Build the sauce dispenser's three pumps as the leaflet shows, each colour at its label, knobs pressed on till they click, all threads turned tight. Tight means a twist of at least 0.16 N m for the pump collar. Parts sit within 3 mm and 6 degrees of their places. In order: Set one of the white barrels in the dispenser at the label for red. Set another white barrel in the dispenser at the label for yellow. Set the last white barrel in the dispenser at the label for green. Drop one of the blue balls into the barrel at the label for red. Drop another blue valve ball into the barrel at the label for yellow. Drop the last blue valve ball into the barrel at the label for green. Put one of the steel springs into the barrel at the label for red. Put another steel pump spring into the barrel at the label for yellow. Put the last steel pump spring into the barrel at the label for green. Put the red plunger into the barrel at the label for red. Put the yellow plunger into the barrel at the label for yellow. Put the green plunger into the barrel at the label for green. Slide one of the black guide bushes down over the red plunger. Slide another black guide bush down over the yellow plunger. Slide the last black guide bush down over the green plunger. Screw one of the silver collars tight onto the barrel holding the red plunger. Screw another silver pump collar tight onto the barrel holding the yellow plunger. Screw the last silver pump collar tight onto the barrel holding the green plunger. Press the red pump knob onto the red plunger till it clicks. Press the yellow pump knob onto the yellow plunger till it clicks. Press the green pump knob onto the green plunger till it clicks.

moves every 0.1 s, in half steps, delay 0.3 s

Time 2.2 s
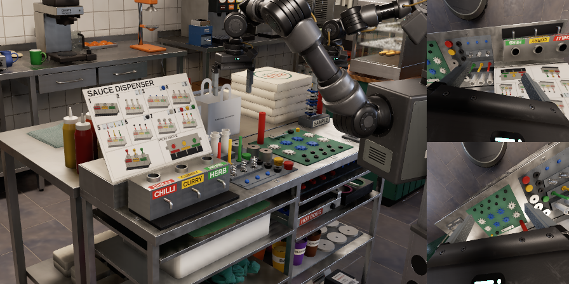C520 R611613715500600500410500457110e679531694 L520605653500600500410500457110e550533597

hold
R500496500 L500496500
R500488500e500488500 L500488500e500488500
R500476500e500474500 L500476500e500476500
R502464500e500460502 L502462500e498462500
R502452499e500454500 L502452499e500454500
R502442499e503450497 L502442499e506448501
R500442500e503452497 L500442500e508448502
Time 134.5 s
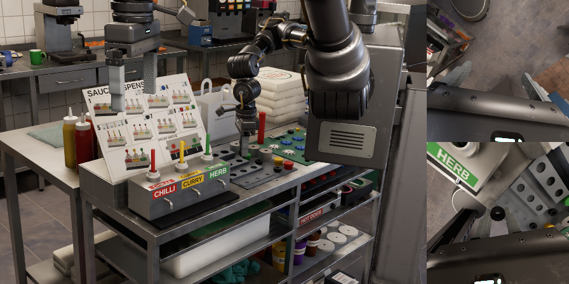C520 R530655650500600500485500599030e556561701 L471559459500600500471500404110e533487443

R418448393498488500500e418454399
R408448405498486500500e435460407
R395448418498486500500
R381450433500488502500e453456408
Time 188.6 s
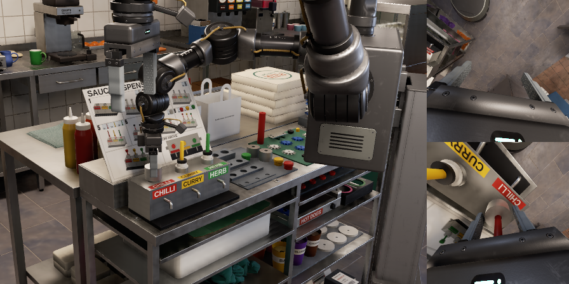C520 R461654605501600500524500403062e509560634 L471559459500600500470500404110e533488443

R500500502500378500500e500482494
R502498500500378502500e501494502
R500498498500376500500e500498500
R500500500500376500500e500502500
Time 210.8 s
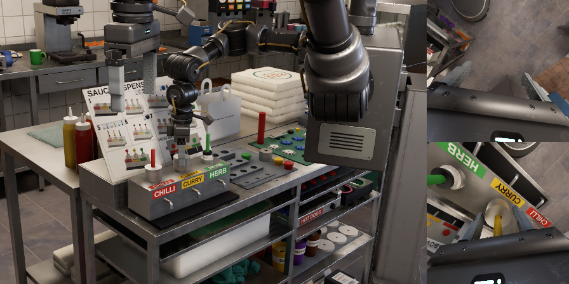C520 R481653624500600500506500400062e520561664 L471559459500600500470500404110e533487443

R502500500500390500500e496474491
R500500500500382500500
R500500500500382500500
R500500500500380500500
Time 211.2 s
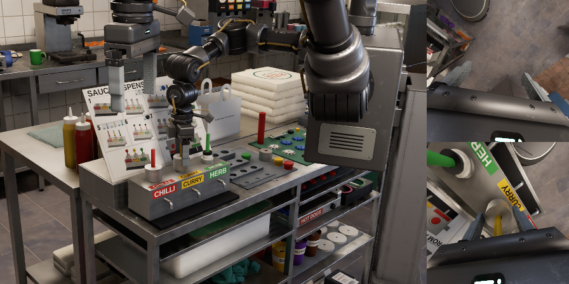C520 R482653624500600500541500409062e520559664 L471559459500600500470500404110e533487443

R500500500500382500500e497472489
R500500500500380500500
R500500500500380500500
R500500500500382500500e497474487
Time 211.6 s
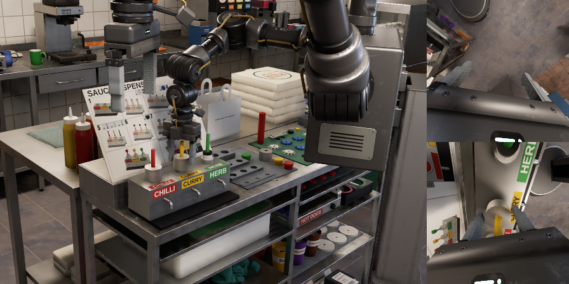C520 R481653624501600500594499466062e519555662 L471559459500600500470500404110e533487443

R500500500500382500500
R500498500500380500500e500484494
R500498500500382500500e501498502
R500500500500382500500
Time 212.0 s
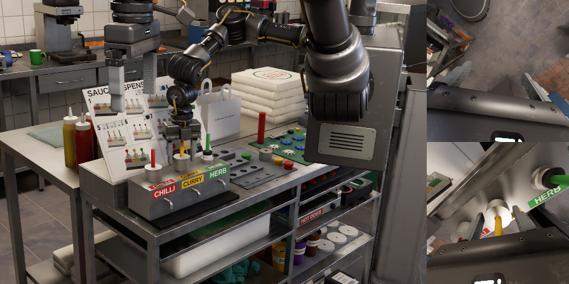C520 R481654624500600500590499544062e518550659 L471559459500600500470500404110e533487443

R500500502500382502500e501498502
R500500500500382502500e502504507
R502500500500382500500
R502500500500380500500e500500500
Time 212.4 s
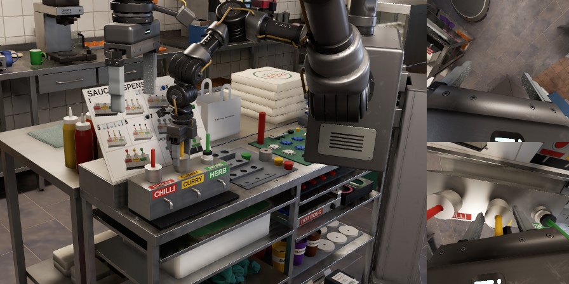C520 R481653624500600501531499595062e518547658 L471559459500600500470500404110e533488443

R500500500500382500500e500500500
R500500500500382500500e502504507
R500500500500388500500
R500500500500416500500e500500500
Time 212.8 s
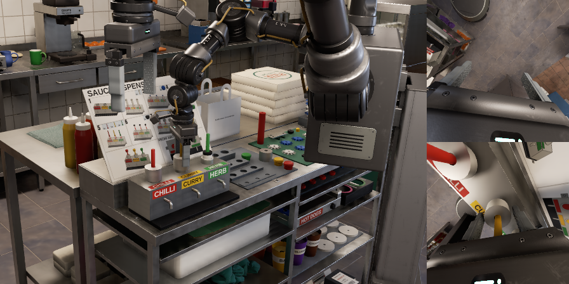C520 R482653624500600500453500589062e518547658 L471559459500600500470500404110e533487443

R500498500500446500485e502506507
R500500500500476500500
R500500500500492500500
hold
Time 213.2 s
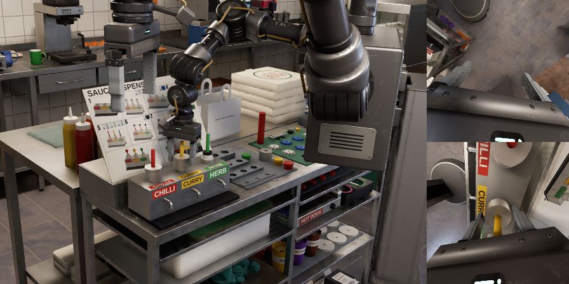C520 R481653624499600500407500536062e518547658 L471559459500600500470500404110e533487443

hold
hold
R500500500500506500495
R500500500500532500500
R500500500500564500500
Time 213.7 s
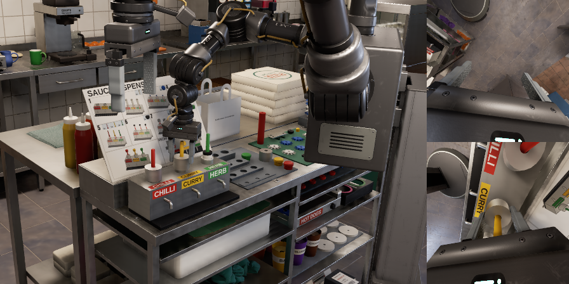C520 R481653624499600500403500525051e518548659 L471559459500600500470500404110e533487443

R500500500500596500500
R500500500500612500500
R500500500500620500500
R500500500500622500500
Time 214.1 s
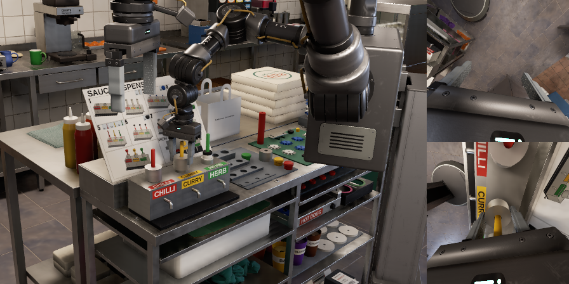C520 R481653624499600500414500551051e518550660 L471559459500600500470500404110e533488443

R500500500500622500500
R500500500500622500500e502520509
R500500500500624500500
R500500502500622500500e502516507
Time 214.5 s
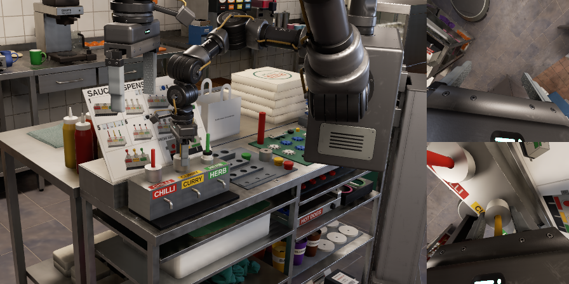C520 R481653624500600500477499597051e519555662 L471559459500600500470500404110e533488443

R500500502500622500500e501508502
R500500502500622500500e502506500
R500500502500624500500e500498502
R500500502500624500500e500500502
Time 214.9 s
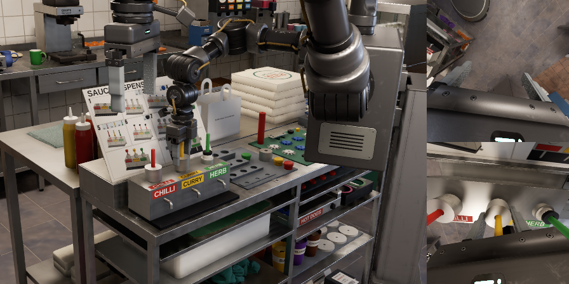C520 R481653624500600500556499583051e519559663 L471559459500600500470500404110e533487443

R500500502500622500500e499488498
R500500502500624500500
R500500502500622500500e502498500
R500500502500622500500e501502502
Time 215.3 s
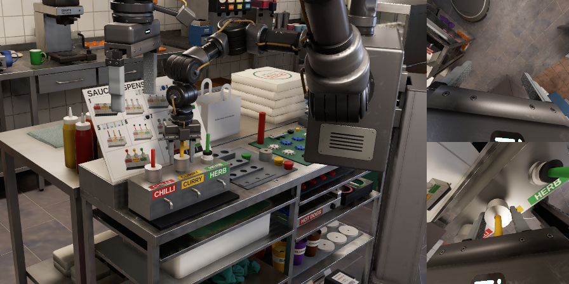C520 R481654623501600500599499515051e519560663 L471559459500600500471500404110e533488443

R500500502500622500500e500498500 Le503502505
R501500502500624500500e501498502
R502500500500624500500
R502500500500614500500e503510505
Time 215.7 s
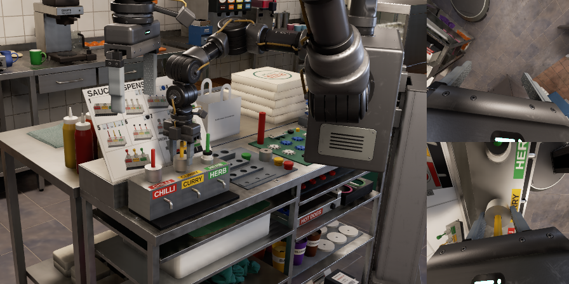C520 R481654623500600500578499438051e519560664 L471559459500600500470500404110e533488443

R502500500500588500500e501504502
R502500500500556500500e499488498
R502500500500526500500
hold
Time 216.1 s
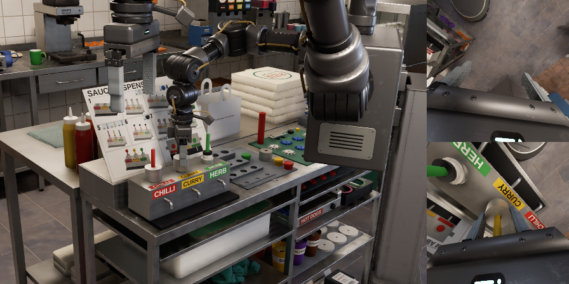C520 R481654623500600500510500401051e520561664 L471559459500600500470500404110e533487443

hold
R502500500500498500511
hold
hold
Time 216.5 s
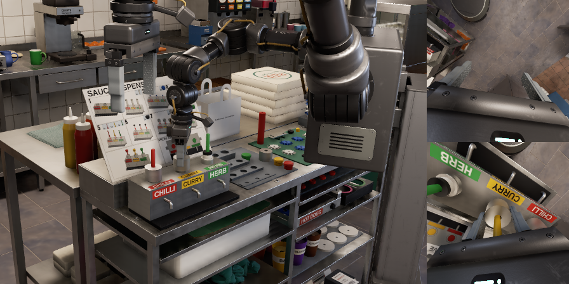C520 R481654624500600500493500400051e520560664 L471559459500600500470500404110e533488444

R500500500
hold
R500500500500482500500
R500500500500452500500
R500500500500420500500
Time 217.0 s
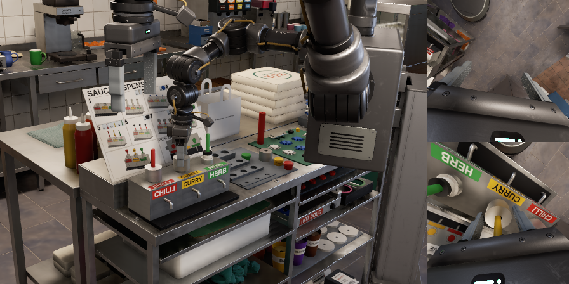C520 R482654624500600500493500400062e520560664 L471559459500600500470500404110e533488444

R500500500500396500500e496476491
R500500500500384500500
R500498500500378500500
R500500500500378500500e495472486
